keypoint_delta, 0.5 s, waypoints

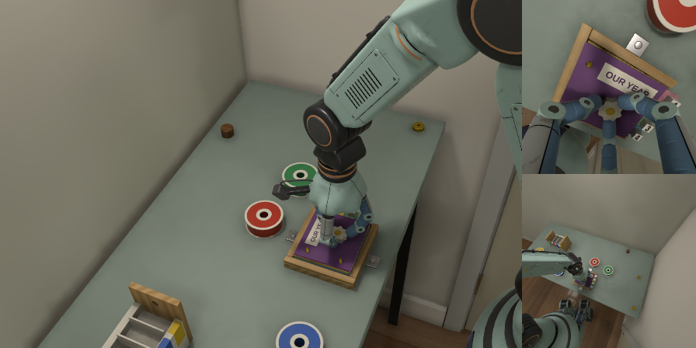R 68 769 623, 1 100 -1, 44 0 90, 25, tips 0 -19 146, 17 10 146, -19 12 146. Base. Camera 816, -6 70 71, 100 8 0

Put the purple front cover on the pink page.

R503481505494501484506501514t500491500i506504500m495503500
